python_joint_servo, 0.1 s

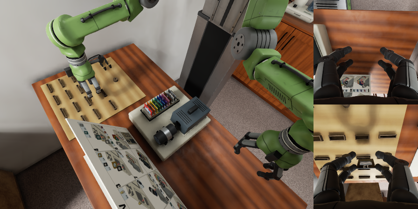R joints -7 1 44 44 34 -106 -50, 532 -144 93, 1 0 -100, -1 100 0, 46, tips 19 -31 147, 18 31 146, -18 32 147, -18 -32 147. L joints 54 -24 37 95 52 -138 -92, 259 444 151, 0 0 -100, 0 100 0, 67, tips 18 41 146, 18 -41 146, -18 -41 146, -18 41 146. Torso joints 808. Base. Camera 600 329 623, -39 -39 -83, -78 62 8
right.servo_j([-0.118, 0.013, 0.765, 0.761, 0.585, -1.849, -0.873])
right.gripper.move(0.046)
right.move_thumb(0.019, -0.031, 0.147)
right.move_index(0.018, 0.031, 0.146)
right.move_middle(-0.018, 0.032, 0.147)
right.move_ring(-0.018, -0.032, 0.147)
left.servo_j([0.947, -0.427, 0.646, 1.660, 0.916, -2.407, -1.601])
left.gripper.move(0.067)
left.move_thumb(0.018, 0.041, 0.146)
left.move_index(0.018, -0.041, 0.146)
left.move_middle(-0.018, -0.041, 0.146)
left.move_ring(-0.018, 0.041, 0.146)
torso.move(0.808)
base.move(0.000, 0.000, 0.000)

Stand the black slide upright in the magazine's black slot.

right.servo_j([-0.199, -0.142, 0.875, 0.870, 0.624, -1.955, -0.740])
right.move_index(0.018, 0.031, 0.147)
right.move_middle(-0.018, 0.031, 0.147)
right.move_ring(-0.018, -0.031, 0.146)
left.servo_j([0.948, -0.424, 0.638, 1.660, 0.909, -2.396, -1.610])
left.move_thumb(0.018, 0.042, 0.146)
left.move_index(0.018, -0.042, 0.146)
left.move_middle(-0.018, -0.042, 0.146)
left.move_ring(-0.018, 0.042, 0.146)
torso.move(0.810)
